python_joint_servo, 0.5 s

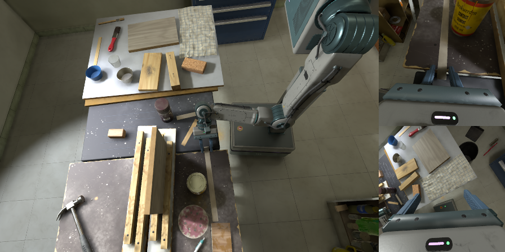R joints 8 110 135 -84 60 66, 438 -382 429, 42 9 -90, -28 -93 -23, 110. L joints 5 9 96 -35 -105 -90, 462 440 13, -11 68 -73, 99 15 0, 34. Torso joints 934. Camera 452 714 959, 10 -39 -92, -99 -7 -8
right.servo_j([0.148, 1.920, 2.356, -1.472, 1.055, 1.159])
right.gripper.move(0.110)
left.servo_j([0.087, 0.154, 1.675, -0.616, -1.826, -1.579])
left.gripper.move(0.034)
torso.move(0.934)

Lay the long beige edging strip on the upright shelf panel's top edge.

right.servo_j([0.145, 1.925, 2.355, -1.471, 1.049, 1.158])
left.servo_j([0.088, 0.152, 1.671, -0.620, -1.824, -1.579])
left.gripper.move(0.030)
